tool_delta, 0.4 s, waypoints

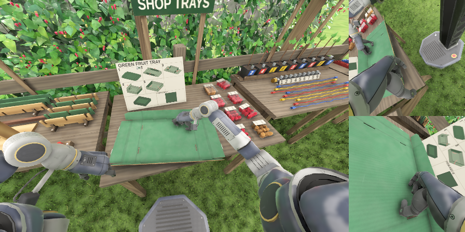R 46 580 414, 0 100 1, -90 0 44, 29, tips 16 16 107, 16 77 107, 6 43 74, -10 40 66, -21 39 59. L -280 480 119, -26 96 -4, -95 -26 -18, 48, tips 15 -4 123, 15 -91 125, 6 -44 75, -10 -40 66, -21 -39 59. Base. Head -6 49. Camera 579, 0 75 66, 100 0 0

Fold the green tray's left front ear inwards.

R503500508500501500502t502498500i499501501m500500500r500500500l500500500 L501510503497501502501t501501501i500500500m500500500r500500500l501500500 B500500500 E500500
